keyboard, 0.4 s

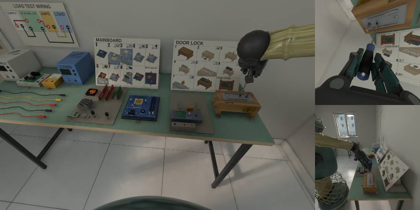R 410 293 543, 56 62 56, -73 3 69, 32. Camera 1343, 0 68 74, 100 0 0

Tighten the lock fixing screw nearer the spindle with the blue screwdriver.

> a2 w1 e2 x32
